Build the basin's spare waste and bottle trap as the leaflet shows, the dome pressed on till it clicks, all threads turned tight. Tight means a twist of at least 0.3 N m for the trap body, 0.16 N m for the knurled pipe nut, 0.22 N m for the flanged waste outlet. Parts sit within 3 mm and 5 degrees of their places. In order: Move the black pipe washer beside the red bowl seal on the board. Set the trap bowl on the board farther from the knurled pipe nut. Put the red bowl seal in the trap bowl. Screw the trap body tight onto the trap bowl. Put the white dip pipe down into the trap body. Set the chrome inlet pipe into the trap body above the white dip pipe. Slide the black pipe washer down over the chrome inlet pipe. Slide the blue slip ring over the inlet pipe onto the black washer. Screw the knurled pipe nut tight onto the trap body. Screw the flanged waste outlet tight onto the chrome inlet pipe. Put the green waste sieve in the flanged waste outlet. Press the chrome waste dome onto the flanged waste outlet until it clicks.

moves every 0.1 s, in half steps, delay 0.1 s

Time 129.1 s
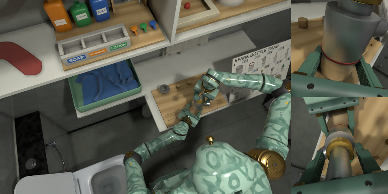C564 R576734361500600499407500538058e645672342 L577761362556525579581500442061e484742281

R500500498500394500500
R500498498500394502500
R500498498500394502500
R500498500500394500500
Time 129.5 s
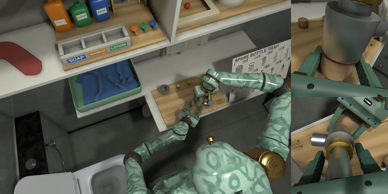C564 R576734361500600499408499462058e645669341 L577761362556525579581500442061e484742281

R500498500500394500500
R500498498500396500500
R500500498502396500500
R500500500502394500500
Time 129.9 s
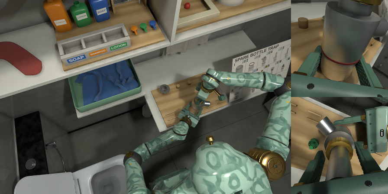C564 R576734361500600499461499408058e644667341 L577761362556525579581500442061e484742281

R500498500500394500500e496486500
R500498498498394500500
R500498498500394500500
R500500498500396500500
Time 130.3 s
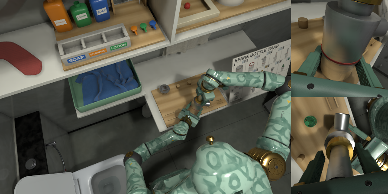C564 R576734361500600499538499408058e644665341 L577761362556524579581500442061e484742281

R500498500500396500500
R500498500500394500500
R500498498500394500500
R500500498500394500500e496488498
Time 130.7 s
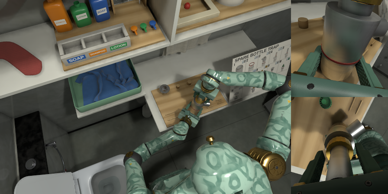C564 R576734361500600500592500461058e643663340 L577761362556525579581500442061e484742281

R500500500500394500500
R500498500500402500500
R500498498500438500500
R500498498
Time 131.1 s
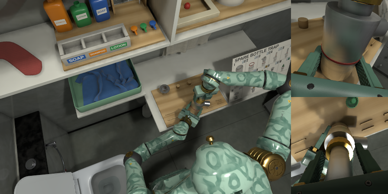C564 R576734361499600500595501532058e643661340 L577761362556525579581500442061e484742281

hold
hold
R500498498500546500460
R500500498500590500460
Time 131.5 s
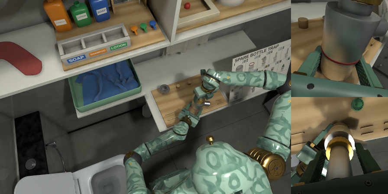C564 R576734361500600500595500533056e643662340 L577761362556525579581500442061e484742281

R500500498500608500460
R500500498500610500490e498504502
R500500498500610500490
R500500498500610500490
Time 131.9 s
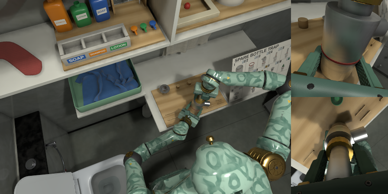C564 R576734361500600500590500456049e643663340 L577761362556524579581500442061e484742281

R500500498500610500500
R500500498498610500500
R500500498498610500500
R500500498500610500500
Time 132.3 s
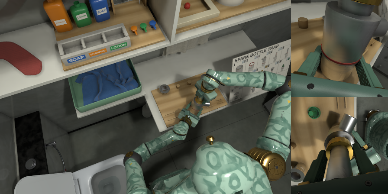C564 R576734361500600500529500404049e644666341 L577761362556525579581500442061e484742281

R500500498500610500500e500506502
R500500498500610500500
R500500498500610500500
R500500498500610500500
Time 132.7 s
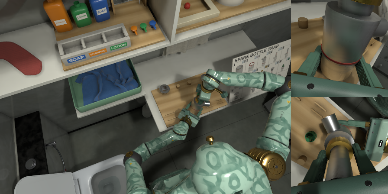C564 R576734361500600500451500413049e644668341 L577761362556525579581500442061e484742281

R500500498500610500500
R500500498500610500500
R500500498500610500500
R500500498500610500500e504508500
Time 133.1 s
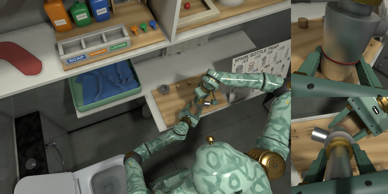C564 R576734361500600500403500476049e645671341 L577761362556525579581500442061e484742281

R500500498500610500500
R500500498500610500500
R500500500500610500500
R500500498498610500500
